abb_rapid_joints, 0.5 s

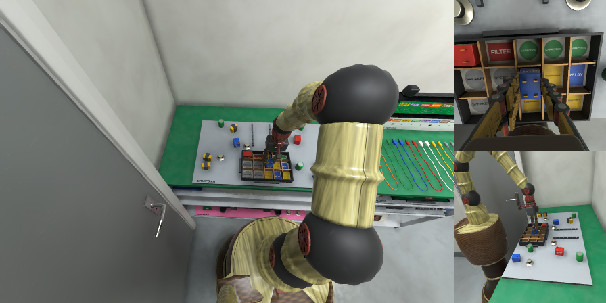R joints 15 4 41 104 0 31 -2, 471 -118 930, 0 0 -100, -21 -98 0, 33. Torso joints 258. Base. Camera 46 179 1736, 53 -9 -84, -16 -99 0
MoveAbsJ [14.9,3.9,40.9,103.9,-0.3,31.3,-2.4], vmax, fine, tool0;
g_MoveTo 33.4;
Set_torso [257.6];
Set_base [0.0,0.0,0.0];

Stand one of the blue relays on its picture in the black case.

MoveAbsJ [15.0,5.1,41.9,103.5,-0.4,29.1,-2.1], vmax, fine, tool0;
g_MoveTo 48.4;
Set_base [0.0,-0.1,0.0];
